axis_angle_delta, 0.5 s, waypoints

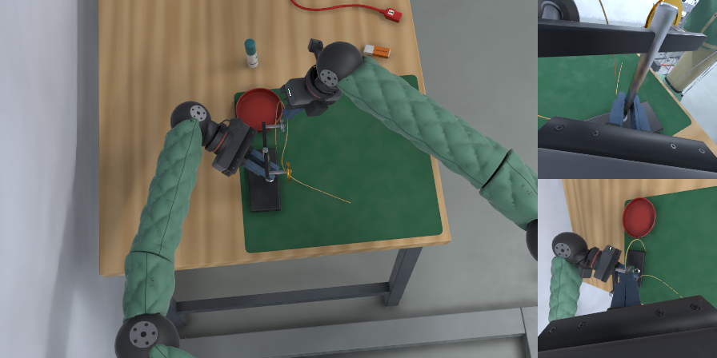R 929 374 204, -2 48 -88, 29 -83 -47, 0. L 856 422 64, -41 -79 -45, -89 46 0, 12. Camera 208 339 1688, 36 5 -93, -2 -100 -6

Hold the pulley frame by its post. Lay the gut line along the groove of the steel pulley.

right position: 0.3 1.2 -0.7; rotation: 0.64 0.77 0.02 0.1; gripper: 0.3
left position: 0.0 0.0 0.0; rotation: 0.48 0.83 -0.27 0.1; gripper: 0.0
